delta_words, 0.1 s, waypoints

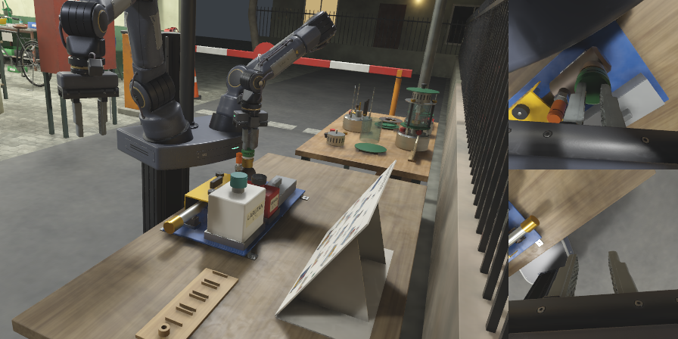R -332 254 865, 0 100 0, -81 0 -58, 36. L 11 423 1378, 1 100 0, 94 0 35, 16. Base. Camera 592, 3 35 94, 100 -7 0

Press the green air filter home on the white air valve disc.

R down 1 near 1 tipaway 0 L near 1 tipaway 0 B500500499
